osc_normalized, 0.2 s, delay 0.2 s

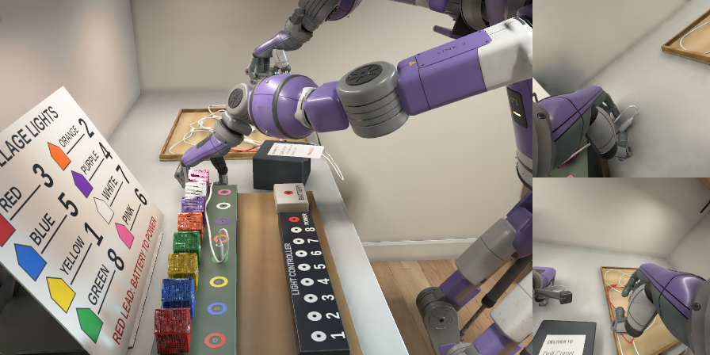R 501 -243 187, 10 14 -98, 81 -59 0, 12, tips 17 28 107, 18 66 107, 6 43 74, -10 40 66. L 645 -92 5, 0 0 -100, -100 6 0, 18, tips 17 -24 106, 17 -70 107, 6 -43 74, -10 -41 66. Base. Camera 546 893 465, -3 -92 -40, -100 4 -1

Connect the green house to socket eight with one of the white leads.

[0.000, 0.000, 0.000, 0.000, 0.000, 0.000, 0.75, 0.000, 0.000, 0.000, 0.000, 0.000, 0.000, 0.000, 0.000, 0.000, 0.000, 0.000, 0.000, 0.002, 0.000, -0.004, 0.000, 0.000, 0.000, 0.63, 0.000, 0.000, 0.000, 0.000, 0.000, 0.000, 0.000, 0.000, 0.000, 0.000, 0.000, 0.000, 0.000, 0.000, 0.000]
